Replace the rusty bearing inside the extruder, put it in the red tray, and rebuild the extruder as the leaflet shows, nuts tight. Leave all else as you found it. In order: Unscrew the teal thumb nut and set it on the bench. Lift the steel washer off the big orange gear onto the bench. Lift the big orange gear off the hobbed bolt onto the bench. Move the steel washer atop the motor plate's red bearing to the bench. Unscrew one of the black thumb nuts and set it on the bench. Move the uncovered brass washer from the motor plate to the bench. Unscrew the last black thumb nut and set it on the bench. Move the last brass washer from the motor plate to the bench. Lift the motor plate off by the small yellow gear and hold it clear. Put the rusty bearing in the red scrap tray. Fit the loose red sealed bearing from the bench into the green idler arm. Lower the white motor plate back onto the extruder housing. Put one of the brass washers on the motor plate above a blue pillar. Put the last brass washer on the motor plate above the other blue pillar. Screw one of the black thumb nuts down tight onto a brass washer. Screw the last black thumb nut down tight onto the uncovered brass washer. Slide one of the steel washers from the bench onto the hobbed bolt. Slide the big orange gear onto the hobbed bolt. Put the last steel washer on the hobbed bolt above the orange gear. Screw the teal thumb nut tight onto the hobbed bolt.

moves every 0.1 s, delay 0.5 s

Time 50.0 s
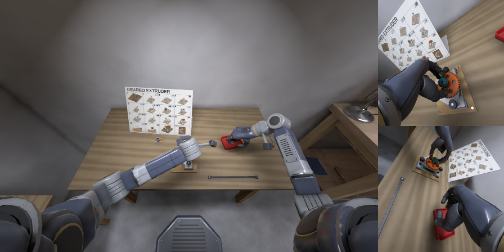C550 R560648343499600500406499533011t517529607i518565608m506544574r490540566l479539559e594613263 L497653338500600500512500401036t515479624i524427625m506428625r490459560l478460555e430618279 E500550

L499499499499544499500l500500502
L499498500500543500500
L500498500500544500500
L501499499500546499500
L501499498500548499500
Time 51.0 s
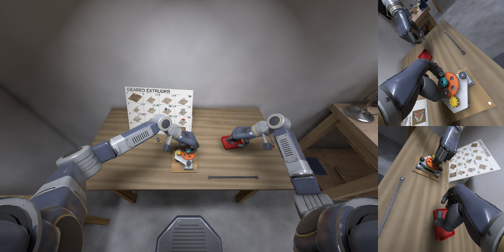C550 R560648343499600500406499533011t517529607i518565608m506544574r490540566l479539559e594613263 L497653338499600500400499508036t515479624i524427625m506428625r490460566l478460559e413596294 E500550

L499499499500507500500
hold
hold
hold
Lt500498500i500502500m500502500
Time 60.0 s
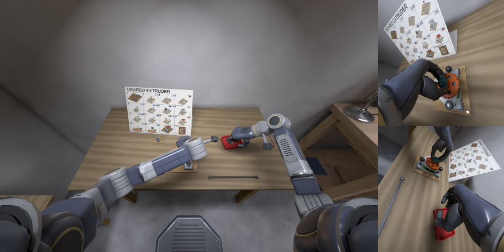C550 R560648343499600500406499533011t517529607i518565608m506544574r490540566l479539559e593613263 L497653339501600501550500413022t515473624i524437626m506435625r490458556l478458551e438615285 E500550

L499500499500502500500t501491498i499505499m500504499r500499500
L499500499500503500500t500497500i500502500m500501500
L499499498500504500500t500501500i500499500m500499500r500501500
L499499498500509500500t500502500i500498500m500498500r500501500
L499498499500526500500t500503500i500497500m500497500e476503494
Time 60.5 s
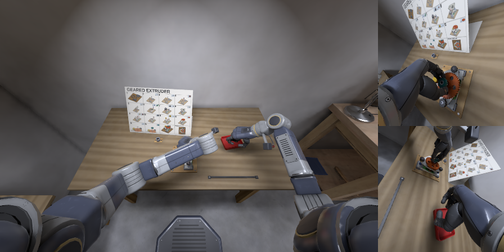C550 R560648343499600500406499533011t517529607i518565608m506544574r490540566l479539559e594613263 L497653338500600500573500432022t515473624i524437626m506435625r490458556l478458551e446614288 E500550

L499497499500544500500t500504500i500496500m500496500
L499497499500552500500i500493500m500495500r500500503l501502502e453503484
L499498499500553500500r500501503l501502505
L499499500500553500500r500501507l500501504e454491491
L500499500500553499500l500501506
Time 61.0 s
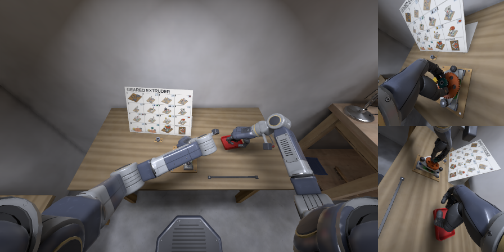C550 R560648343499600500406499533011t517529607i518565608m506544574r490540566l479539559e593613263 L497653338499600500567500426026t515475624i524435626m506434626r490458556l478458551e444614287 E500550

L499499500500551499500r500500504e461472510
L500499499499550500500r500500502
L499499499499546500500r500500502l501500502
L500499500500542499500t500499500i500501500
L500499500500541499500
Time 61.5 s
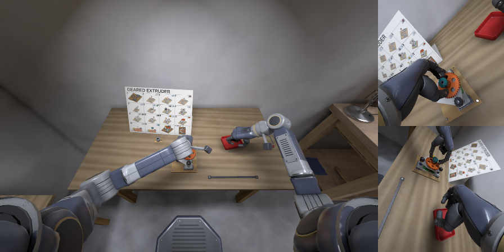C550 R560648343499600500406499533011t517529607i518565608m506544574r490540566l479539559e594613264 L497652339499600500480500402036t515479624i524427626m506428626r490459560l478460554e421614280 E500550

L500498500499542500500
L500498500499543500500
L501499499500546499500
L500499498500550499500
L500499498500553500500e545483529
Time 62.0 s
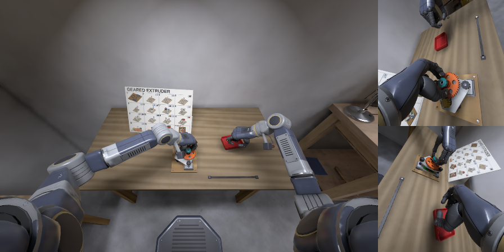C550 R560648343499600500406499533011t517529607i518565608m506544574r490540566l479539559e594613263 L497653338499600500410499455037t515479624i524427626m506428626r490460566l479461560e407597289 E500550

L500499499500554500500
L499500500500554500500
L499502499500553500500
L499501499500537500500e545486509
L498500499500515500500
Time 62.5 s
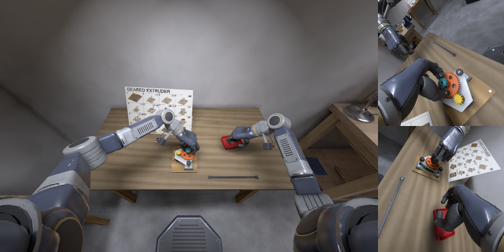C550 R560648343499600500406499533011t517529607i518565608m506544574r490540566l479539559e594613263 L497653338499600500408499539035t515478624i524428626m506428626r490459566l479461560e418591301 E500550

hold
hold
hold
hold
Lt500495500i500507500m500506500
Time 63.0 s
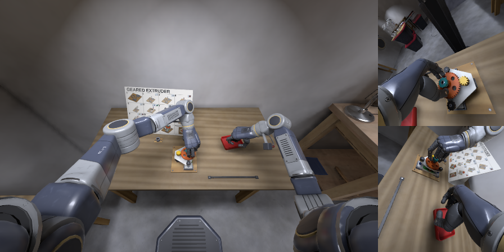C550 R560648343499600500406499533011t517529607i518565608m506544574r490540566l479539559e593613263 L497653338500600500475500597035t515478624i524428626m506428626r490459566l479461560e445582311 E500550

L499500499500499500500
L499500499500498500500t500495500i500508500m500506500
L499499498500498500500t500495500i500508500m500506500
L499499498500497500500t500501500i500502499m500506500
L499499498501491500500t500498500i499503499m500501500
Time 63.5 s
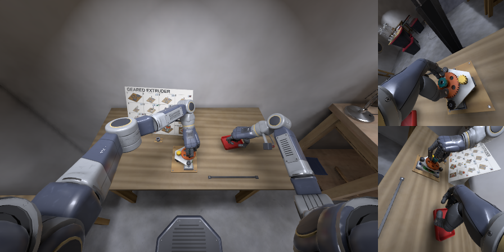C550 R560648343499600500406499533011t517529607i518565608m506544574r490540566l479539559e594613263 L497653338500600500478500597035t515478624i524428626m506428626r490459566l479461560e447582311 E500550

L499499498501474500500t500492498i499506498m500501498l500500499
L499499498500457500500t501487497i499507499m500503498r500500497l500500498e453514488
L498498499500448499500l501500497
L499498499500447499500t503488497i498507498m500505498r500500497e448517476
L500498499500448500500t503488497i498508497r500500497l501499497
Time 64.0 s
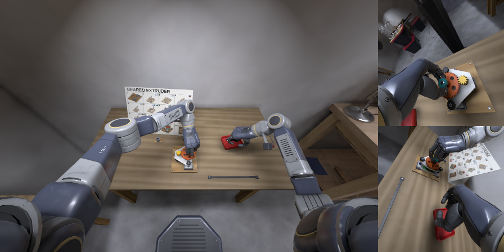C550 R560648343499600500406499533011t517529607i518565608m506544574r490540566l479539559e594613263 L497653338500600500474500597024t515475625i525436626m506436626r490459566l479461560e446582311 E500550

L501498499501449500500t503487497i498509497m500506498
L501498499501452500500r500500497l500500498e469507478
L500498499500456499500t503487497r500499497l500500498e480510479
L500498500500459499500e489517478
L500498500500459500500r500499497l500499498
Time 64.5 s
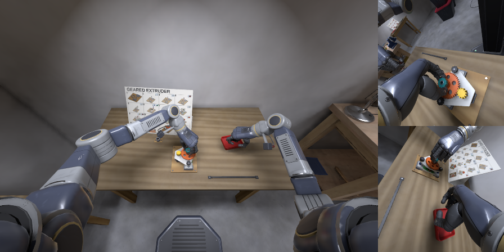C550 R560648343499600500406499533011t517529607i518565608m506544574r490540566l479539559e594613263 L497653338499600500414499551022t514474624i524437626m506436626r490460563l479461557e422590303 E500550

L499498500500459500500
L499498500501456500500
L499498500501451500500t504487497r500499499l500499499
L498499499501448500500
L498499498500447500500e542524495
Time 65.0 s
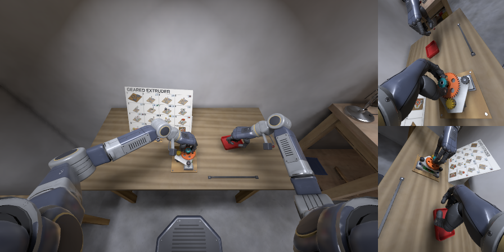C550 R560648343499600500406499533011t517529607i518565608m506544574r490540566l479539559e594613263 L498653338499600500406499467022t514474625i524437626m506437625r490459559l479460553e408597290 E500550

L499499497500446501500
L499500497500446501500e548504515
L499500498500446501500
L499501499500446501500
L499501498499460501500
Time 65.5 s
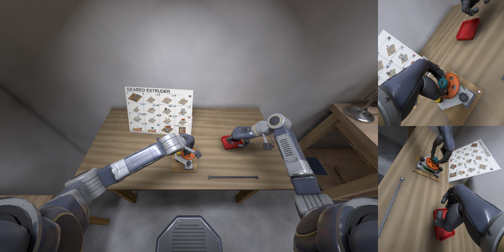C550 R560648343499600500406499533011t517529607i518565608m506544574r490540566l479539559e594613263 L497653339500600500465500406022t515474625i524437626m506437625r490458556l478459551e417613279 E500550

L500500498499483501500t500486497r499499499
hold
hold
L498500498500500500500
Lt501487497i499508498
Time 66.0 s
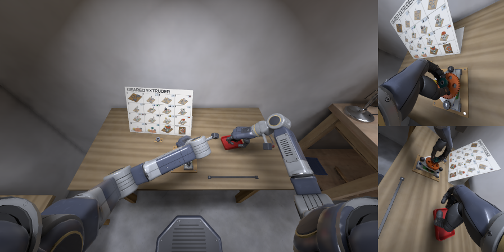C550 R560648343499600500406499533011t517529607i518565608m506544574r490540566l479539559e594613263 L497653339501600501561500421022t517474625i524437626m506437625r490458556l478459551e442615285 E500550

Lt500494499i499504499m500502499
L500499499500502500500t500501500i499500500m500499500e498498504
L499499499500504500500t500502500i500498500m500498500
L499500499500506500500t500503500i500497500m500497500
L499499498500518500500t500503500i500496500m500496500
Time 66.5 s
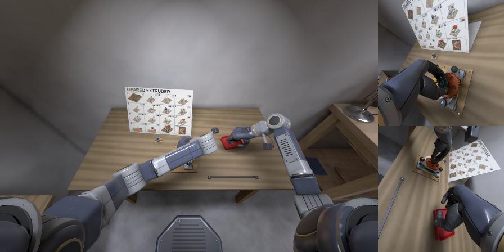C550 R560648343499600500406499533011t517529607i518565608m506544574r490540566l479539559e594613263 L497653338500600500573500431022t516474625i524437626m506437625r490457556l478459551e447614287 E500550

L499497498500537500500t500505500i500491500m500493500r500502502l500501502
L499497499500549500500t500502500i500494500r500501504l501503503e456504485
L498498500500552500500i500497499r501503505l501502505
L498499500500552500500r500501506e455495487
L500499500500553500500r500500504
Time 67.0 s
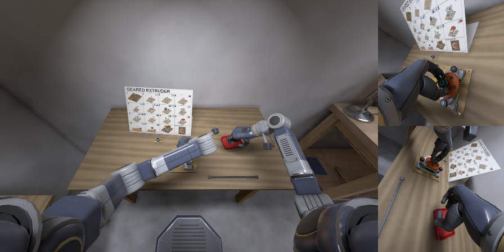C550 R560648343499600500406499533011t517529607i518565608m506544574r490540566l479539559e593613263 L497653338500600500569500428027t516476625i524435626m506435625r490457556l478459551e445614287 E500550

L500499500500552500500r500499503l500500502e460478504
L500499499499551499500t500499499r500500502
L499499499499548499500r500500502l500500502
L499499500500544500500
L500499500500542500500r500500501l501500501
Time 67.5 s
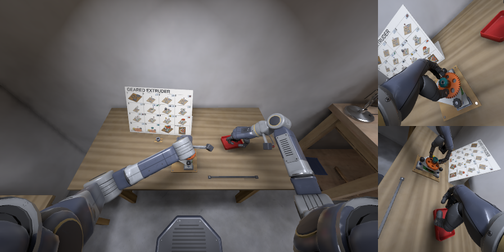C550 R560648343499600500406499533011t517529607i518565608m506544574r490540566l479539559e594613264 L497652339499600500490500401037t515480625i524428625m506428625r490460562l479461556e424615280 E500550

L500498500499542499500
L500498500499542499500
L500500499500545500500
L499502499500549500500
L499501499500540499500
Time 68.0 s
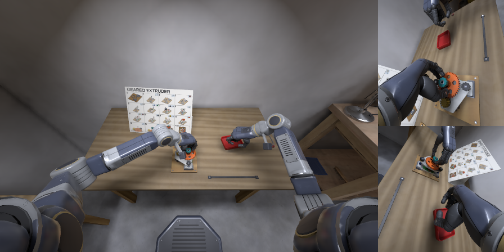C550 R560648343499600500406499533011t517529607i518565608m506544574r490540566l479539559e594613263 L497653338499600500414499449036t516479624i524428625m506428625r490459565l478461559e408600287 E500550

L500499498500519499500e516493512
L500499499
hold
hold
Lt499496500i500505500m500505500
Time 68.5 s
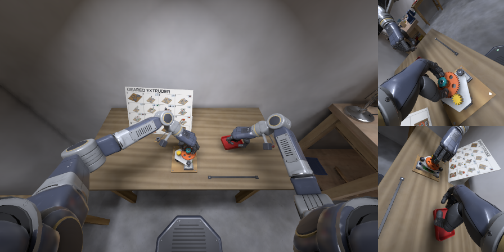C550 R560648343499600500406499533011t517529607i518565608m506544574r490540566l479539559e594613263 L497653338499600500405499531036t516479624i524428625m506428625r490459566l479461559e417593299 E500550

hold
L499500499500499500500i500505500m500505500
L499500498500497500500t500497500i500505500m500505500
L500499498500496500500t500497500i500505500m500505500
L500499498500492500500t500502500i500505500m500501500
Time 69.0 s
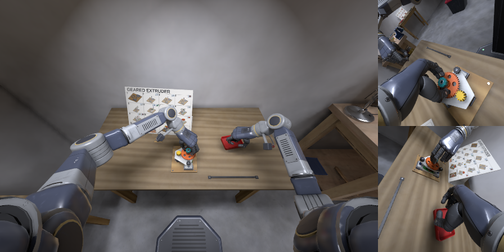C550 R560648343499600500406499533011t517529607i518565608m506544574r490540566l479539559e594613263 L497653338500600500411499546036t516479624i524428625m506428625r490459566l479461559e421591302 E500550

L500499499500477500500t500497500i499501500m500501499
L500498499501462500500t501492498i499502499m500503498r500500498l500500499e473508481
L499498499501457500500t502487498i499503499m500505498r500500497l500500497
L499499499500458499500t501488497i499504498l501500497
L499500499500459499500i499505498r500500497
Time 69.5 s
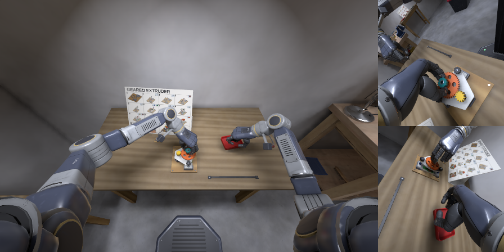C550 R560648343499600500406499533011t517529607i518565608m506544574r490540566l479539559e594613263 L497653338499600500410499543025t515475624i524435626m506435626r490459566l479461559e420591301 E500550

L499501498500461500500m500506498r500500497l501499498
L499500499500469500500t500491498l500500498
L499500499500484499500r500500497l500500498
L499500500500495500500l500500498
hold
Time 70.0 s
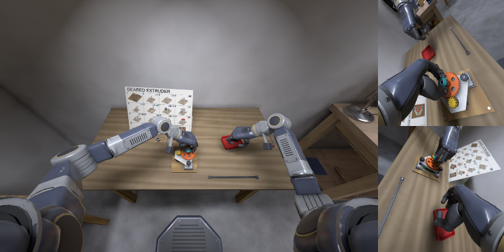C550 R560648343499600500406499533011t517529607i518565608m506544574r490540566l479539559e594613263 L497653339499600500402499480023t515474624i524435625m506435625r490460563l479461557e408595292 E500550

Lt501490498r500499498l500499498
L499498499
L499496498
L500493499r499499499l500499499e498495503
L500491499e498494504
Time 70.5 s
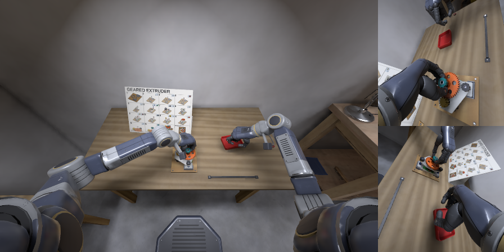C550 R560648343499600500406499533011t517529607i518565608m506544574r490540566l479539559e594613263 L497653338500600500420500440023t515474624i523436625m506436625r490460559l479461553e407601286 E500550

L499492499e499496503
L499496499t500490497i500504499r500499499l500499500e499498502
hold
hold
hold
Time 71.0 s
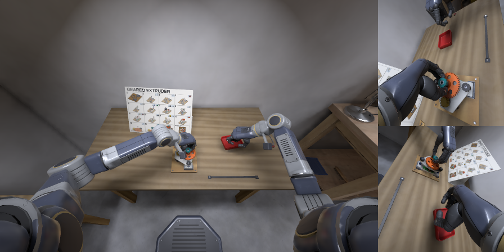C550 R560648343499600500406499533011t517529607i518565608m506544574r490540566l479539559e594613263 L497652338500600500420500440023t515474624i523436625m506436625r490459557l478460551e407600287 E500550

L502497502500497500500
R501499499 L506494507500493500500
R506499497 L514496516501486500500
R513500494 L521499525501479500500
R521500491 L527502532500473500500
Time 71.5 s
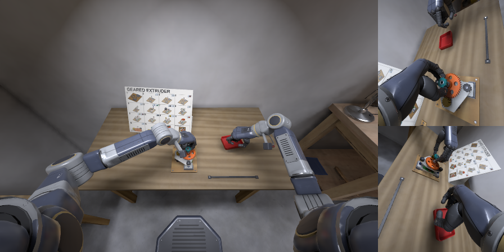C550 R560648343499600500406499533011t517529607i518565608m506544574r490540566l479539559e594613263 L497650338500600500420500440023t515474624i524436625m506436625r490457556l478458551e406598288 E500550

R525500489 L529506535500470500500e549501522
R522499490 L527517532501472500500e549500517
R515499492500500499500 L523529528501476500500e546502510
R506499496 L516538521501482500500e540504504
R500499498 L510540514501487500500e533504500
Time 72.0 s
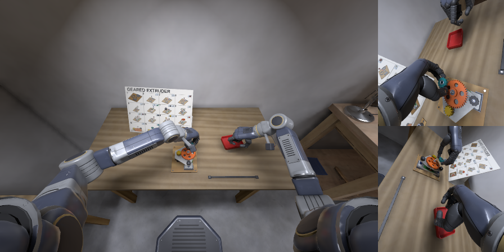C550 R563647342499600500406499533011t517529607i518565608m506544574r490540566l479539559e595613262 L503648346500600500434500425023t515474624i524436625m506436625r490457556l478458551e415600292 E500550

L504535507501493499500e522504497
L501527502
L499517500
L499509499501500500500
L499506499
